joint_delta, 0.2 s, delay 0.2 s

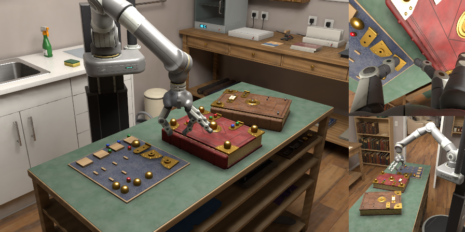R joints 11 53 43 89 -59 64 -48, 639 188 978, 0 0 -100, 24 97 0, 36, tips 0 -31 176, 30 125 157, 0 29 178, -30 124 157. Torso joints 867. Base. Camera 1832 -203 1616, -87 27 -42, 30 95 0

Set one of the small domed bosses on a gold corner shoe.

R552548492404483545329501t500499500i500500500m500501500r500500500
